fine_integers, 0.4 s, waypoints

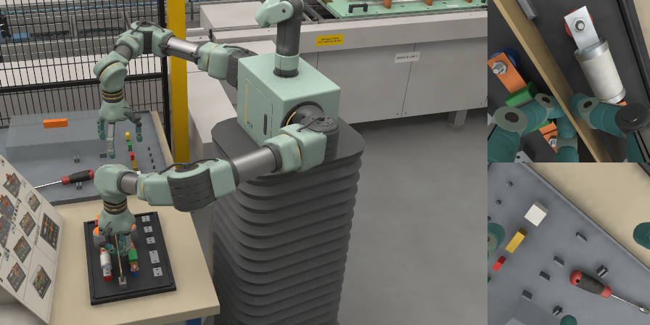R 430 -290 1049, 0 0 -100, 100 0 0, 117, tips 0 -66 148, 58 33 148, -58 33 148. L 532 39 915, 3 -2 -100, 99 -12 3, 0, tips 0 8 146, 5 -4 146, -5 -5 146. Base. Camera 777 1275 2027, -37 -75 -56, -90 43 3
43024,-29002,104918,-22214,-22191,0,11731,0,-6630,14797,5797,3338,14759,-5789,3328,14762,53212,3917,91490,23241,20652,148,0,0,845,14647,490,-409,14610,-514,-469,14595,0,0,0

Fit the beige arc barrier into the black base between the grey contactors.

43032,-28970,104961,-22152,-22184,-71,14210,0,-8389,14666,7097,4138,14659,-7089,4128,14662,53192,3931,91333,23312,20706,18,2736,0,-1505,13111,-2273,1366,12247,2044,1160,12315,23,-49,-5
